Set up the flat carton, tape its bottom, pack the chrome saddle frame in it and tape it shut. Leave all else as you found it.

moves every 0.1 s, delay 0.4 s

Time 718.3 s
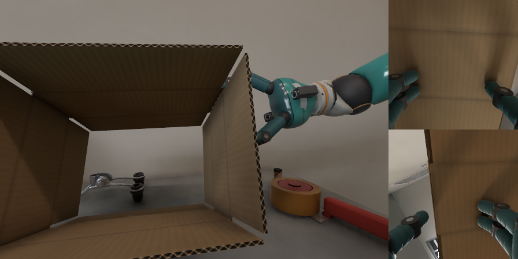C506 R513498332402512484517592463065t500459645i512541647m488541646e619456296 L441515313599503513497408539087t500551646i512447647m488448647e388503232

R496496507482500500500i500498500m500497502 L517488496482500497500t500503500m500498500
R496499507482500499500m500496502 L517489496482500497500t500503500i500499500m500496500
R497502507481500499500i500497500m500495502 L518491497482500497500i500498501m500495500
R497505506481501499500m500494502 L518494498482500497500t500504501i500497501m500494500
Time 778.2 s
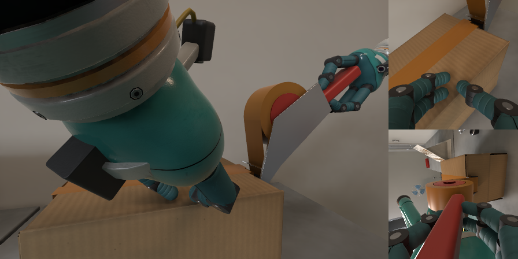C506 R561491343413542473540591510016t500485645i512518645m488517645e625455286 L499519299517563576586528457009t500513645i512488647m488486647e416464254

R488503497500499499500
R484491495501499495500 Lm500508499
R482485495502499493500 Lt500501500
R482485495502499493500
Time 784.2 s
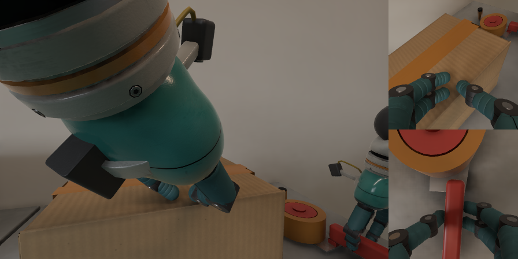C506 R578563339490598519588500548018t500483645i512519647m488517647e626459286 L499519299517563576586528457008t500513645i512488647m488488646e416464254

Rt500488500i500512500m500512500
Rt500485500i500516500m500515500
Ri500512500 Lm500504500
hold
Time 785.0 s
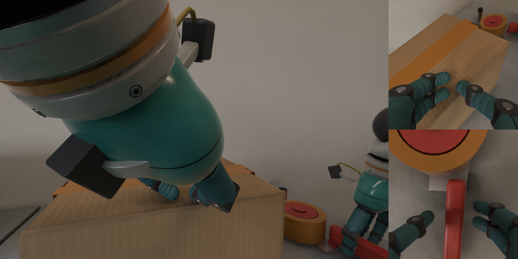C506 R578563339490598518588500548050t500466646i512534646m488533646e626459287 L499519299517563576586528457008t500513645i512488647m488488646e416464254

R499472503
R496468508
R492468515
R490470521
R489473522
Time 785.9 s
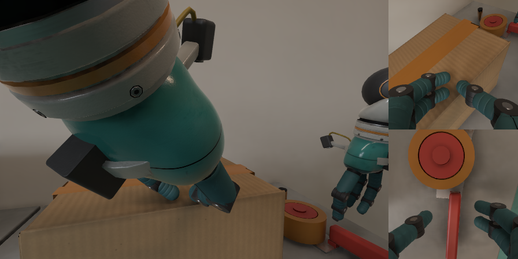C506 R576546345490598519588500548054t500464646i512535646m488535646e626455284 L499519299517563576586528457008t500513645i512488647m488488647e416464254

R500499501t500496500i500504500m500504500 L500508501t500504500i500496500m500500499
R500487501t500487500i500512500m500513500 L499498500496498497500t500513500i500487500m500490500
R499474501499501500500t500486500i500514500m500514500 L496489500495495495500t500521500i500480500m500478500
R498475500495504501500 L491485501495492492500t500530500i500475500m500468500
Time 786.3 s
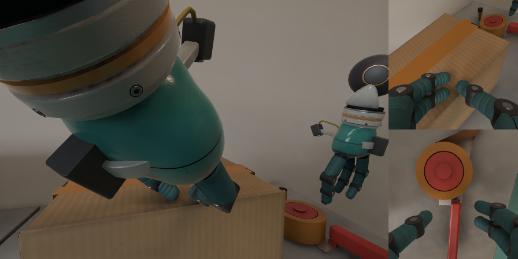C506 R573541348490598518588500548054t500464646i512535646m488535646e625456286 L499519299517563576586528457008t500513645i512488647m488488647e416464254

R496484499491509501500 L487490500493489490500t500528500i500473500m500470500
R494492499488511501500 L486496499492488489500i500480500
R491494500488512502500t500499500 L487498500492488490500t500509500
R489496498487513502500 L487499500492488490500
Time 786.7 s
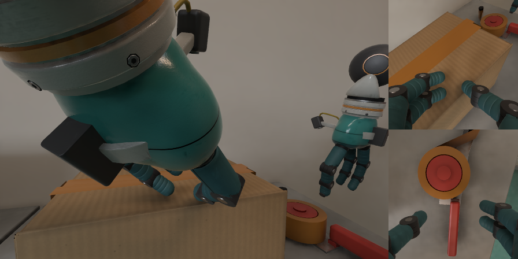C506 R573536348490598518588500547074t500454646i512545647m488545647e626454284 L498517298517566574588523459028t500524646i512478647m488480646e415463253

R487498496487513502500 L487498500492487490500
R487499496487513502500 L487499499492487489500
R488501497487513501500 L487499499492488489500
R489502497487512501500 L487499500492488490500
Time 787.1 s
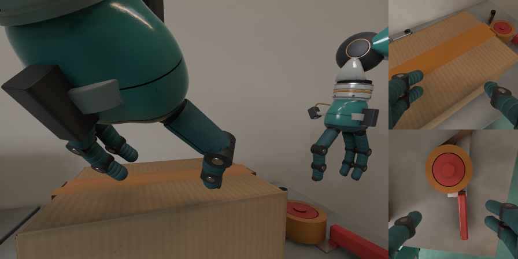C506 R571530347489599504594509533083t500449646i512550646m488549646e624456288 L492514298515571569596505473082t500550646i512452647m488451647e409463249

R490502497487512502500 L486498500492488490500
R491502497487513502500 L487499499492488490500
R491502497487513502500 L487499499493488490500
R490502498487513502500 L487499500492487490500e489501490
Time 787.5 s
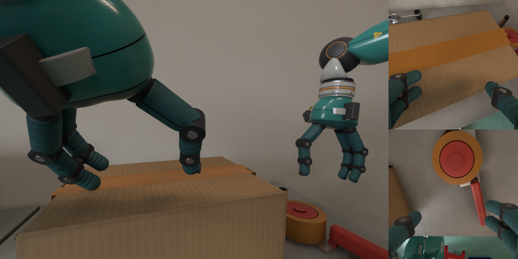C506 R565529345485598487598516512083t500449646i512550646m488550646e619460295 L487513298515576563599487492084t500551646i512451647m488450647e404465246

R490502498487513502500 L486499500492487489500
R490502497487512502500 L487498500492488489500
R490502497487512502500 L487498499492488490500
R490502497487513502500 L487498500492488490500
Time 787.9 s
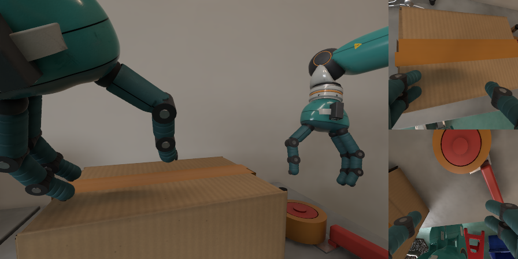C506 R561529343478593471597520489083t500449646i512550646m488550646e616463299 L481512297516581557595472513084t500551646i512451647m488450647e400467242

R491502497488513502500 L487499500492488490500
R491502496487512502500 L487499500493488490500
R491502496487512502500 L488500500493488490500
R490502497487513502500 L488500501492488489500
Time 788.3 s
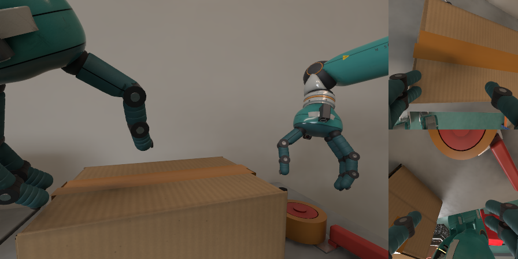C506 R556530342469585458593518468083t500449646i512550646m488550646e612467303 L475511297519584550585460534084t500551646i512451647m488450647e395468237

R490502497487513502500 L488500501492488489500
R491502496487513502500e498503502 L488501501492489489500
R490502496488513502500 L488501502491490489500
R490501497488512502500 L488501502490490488500
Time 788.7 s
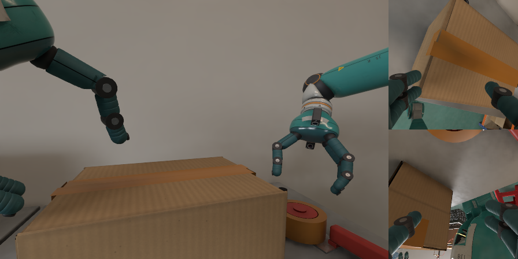C506 R552530340458575450584513448083t500449646i512550646m488550646e611470305 L469511297524586544570453553084t500551646i512451647m488450647e391471232

R491503496487512502500 L488502503490491488500
R491502496487513502500 L488503503491491488500
R491502496487513502500 L488503503491491488500
R490501496487513502500 L488502503491491488500
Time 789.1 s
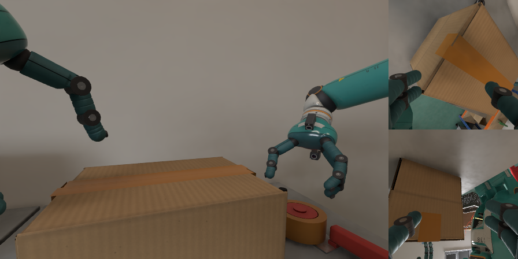C506 R547530339445564446572503431083t500449646i512550646m488550646e610472305 L464511297532587538552450570084t500551646i512451647m488450647e388473228

R489502495487513502500 L489503504491491488500
R488503495487513502500 L489503504491490488500
R487504494487513502500 L490503504491490488500
R487506494488513502500 L490503503491491488500
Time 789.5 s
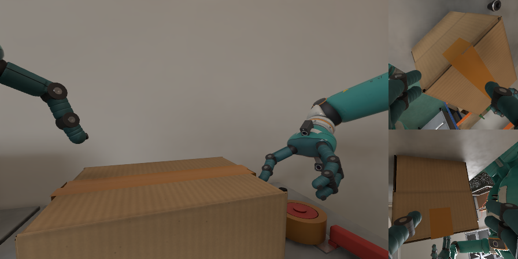C506 R543531337433551446558490419083t500449646i512550646m488550646e611475305 L459512298543585531532454583084t500551646i512451647m488450647e386477224

R487509495488512502500 L489503503491491488500
R486515495492508502500 L489503503490491488500
R486520495496504501500 L489504503490491488500
R491514497 L489504503491491488500
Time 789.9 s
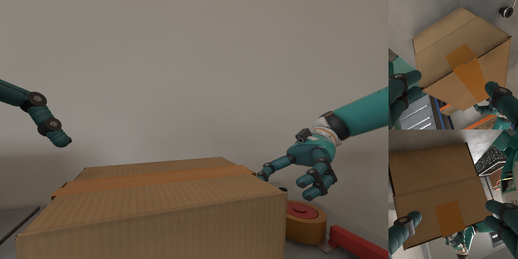C506 R538532335423540450544477413083t500449646i512550646m488550646e613477303 L455513299553580527514460591084t500551646i512451647m488450647e385481221

R496505499 L488504503491490488500
L489504503491490488500
L490507503491491488500
L492509503491492488500
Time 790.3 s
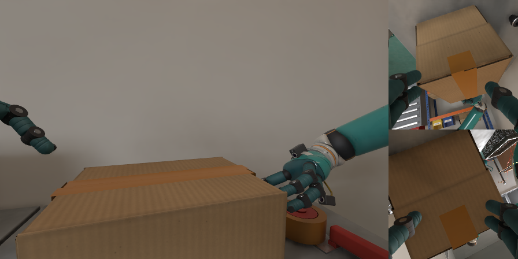C506 R532537333415531457532465412083t500449646i512550646m488550646e613481303 L451514301564573524495473596084t500551646i512451647m488450647e384486219

L493510503490493487500
L495512502490495487500
L498515501490498486500
L500519501490499485500
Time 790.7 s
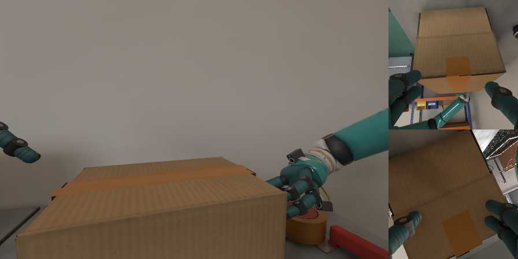C506 R530539333415531457532464412083t500449646i512550646m488550646e613482304 L445516302574563525476491597084t500551646i512451647m488450647e383490216

L500523502489500485500
L501527502489500486500
L504529502491500487500
L510531504494499491500
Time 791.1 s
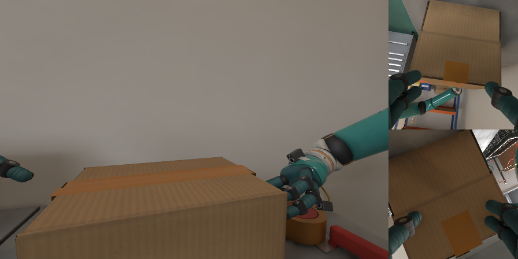C506 R530539333415531457532465412083t500449646i512550646m488550646e613482304 L443521303584550522469511594084t500551646i512451647m488450647e385497216

L514529505497499496500
L511518504
L504506501
L500501500500500500500
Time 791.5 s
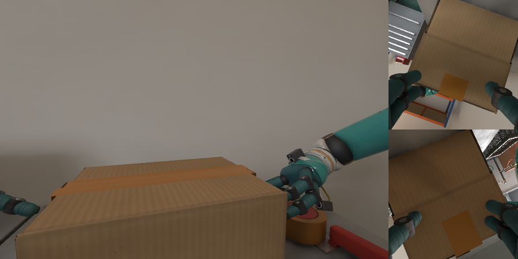C506 R530539333415531457532464412083t500449646i512550646m488550646e613481304 L444532303593534515473532591084t500551646i512451647m488450647e390508219

hold
hold
hold
hold
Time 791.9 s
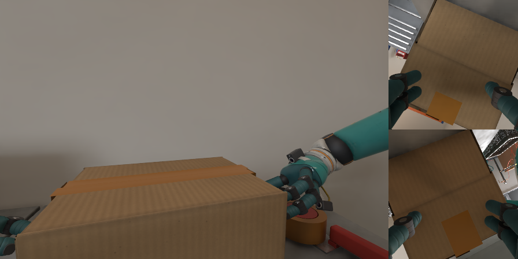C506 R530539333415531457532465412083t500449646i512550646m488550646e613481303 L449540305594530515474535590084t500551646i512451647m488450647e394513221

R500500499
hold
hold
hold
R492499497 L509502504500501500500
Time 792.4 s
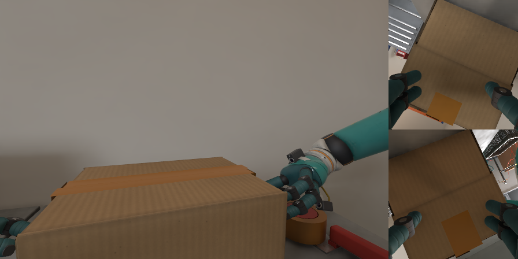C506 R530539333415531457532464412083t500449646i512550646m488550646e613481304 L449540305594530515474536590084t500551646i512451647m488450647e394513222

R485498495500499500500 L517504508500503500500
R484499496 L518503508
R488500497 L513501505
R493500497 L508500501
Lt500501500
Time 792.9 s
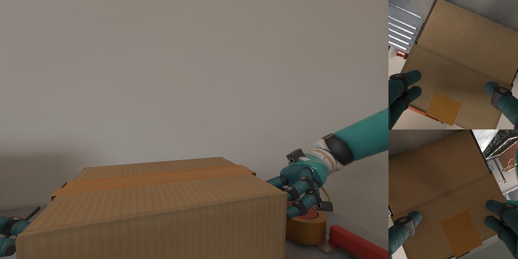C506 R529539332415531457532464412083t500449646i512550646m488550646e613481304 L450541305594530515475536590084t500551646i512451647m488450647e394513222

Lm500501501
Lt500501500
R494498496 L507498501m500502501
R495489495503498503500 L507489500504500500500
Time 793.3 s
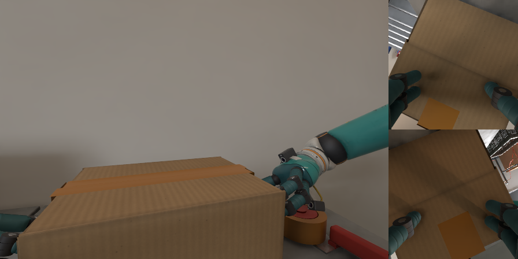C506 R526539332415532458531465412084t500448645i512550646m488550646e612481304 L454542307594531513476536590084t500550645i512451647m488449646e396514225

R496479494507499506500m500501501 L507479498509500500500
R496480492510499509500t500502501 L507478496514500499500m500503501
R496485492513500511500m500502501 L508485495517499499500t500502501
R497489492515500512500 L508489495519499499500
R497490491515499512500t500503500 L508490496519500498500
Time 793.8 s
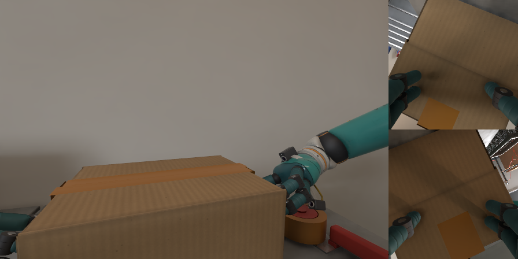C506 R526537331415532458531467411085t500448645i512550646m488549646e613480303 L454540307594531514475534591084t500550645i512451647m488449646e396513224

R496492491515499512500e505496495 L508492496519501498500
R496494491515499512500 L508494495519501499500m500501500
R496496491515498512500m500501500 L508496496519502499500t500499500
R496497491515498512500t500502501 L508496496519502499500
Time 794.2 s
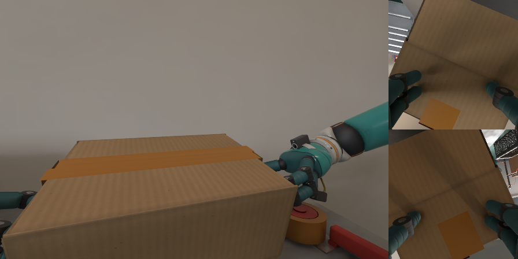C506 R526530330410527466532489406085t500448646i512550646m488550647e618476299 L454533305594526523473512596084t500552646i512451647m488450647e392515217

R496499492515497512500 L508499496519502498500
R496501492515497512500 L508500497519503499500m500500501
R497502492515497512500m500499500 L508501497519504499500t500499500m500500501
R497502492516497511500 L508502497519504499500t500498500m500500501
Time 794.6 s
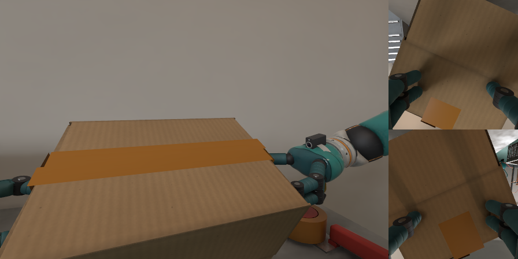C506 R527527327406519472531515406084t500449645i512550646m488551647e621474296 L455530304594518530473485595085t500553646i512451647m488451647e393520212

R496503493516496511500 L508503498519504499500m500500499
R496504494516496511500 L507503498519504500500
R496504494516497509500m500498500 L507504498519504501500
R497504494517498507500 L507504498519504503500t500499501
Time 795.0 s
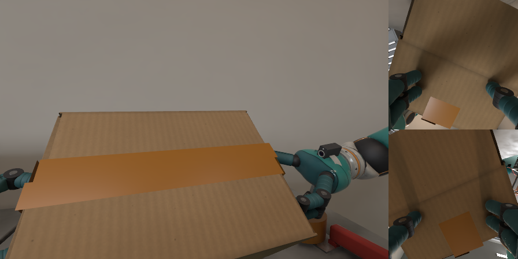C506 R528527325404509474527541413084t500449646i512550646m488551647e622477295 L456530302594509532474460588084t500552645i512451647m488450647e396526209

R497504494518499506500 L507503499519503504500
R497505494518499506500 L507504499519502505500
R496505495518500506500m500497500 L506504499518502505500
R496505496518500505500e499503501 L506504499518503505500
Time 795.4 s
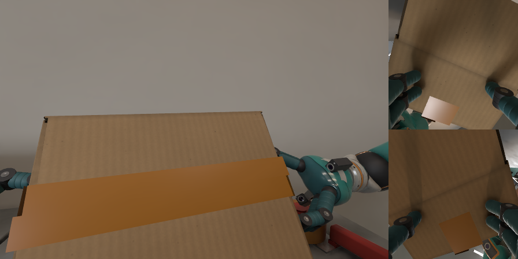C506 R528529323404501472522564426084t500449646i512550646m488552646e622482295 L456532301596501529478437574084t500551645i512450647m488450646e401532209

R496504496518500505500m500496501 L507504499519502505500
R496504496518500505500t500501500 L507504499519502505500
R496504496518500505500i500500501 L507504500518502505500
R496504497518500505500 L506504501518502505500t500500501
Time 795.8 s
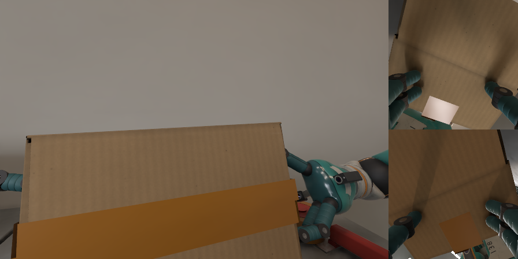C506 R528531322404500472516583446084t500449646i512550646m488552646e623485294 L457534300596500528484418555083t500551646i512450647m488450646e403535209

R496505497518500506500m500496501 L506505501519502505500
R496504498518500506500 L506505501519502505500t500501500
R496504498518500506500 L506504501519503505500
R495503499518499506500t500499500m500495500 L506503502519504505500
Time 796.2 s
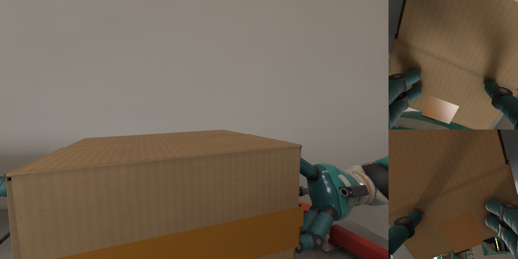C506 R529533321404500472510594467084t500450646i512550646m488551646e624486293 L457535300596500527490407534083t500551646i512450647m488450646e406536210

R495504499518498505500 L505504503518504505500
R495503499517497505500 L505504503518505505500
R495503500517496504500e495505504 L505503503518506505500
R495503501518495503500i500499500m500502500 L505502504517507506500
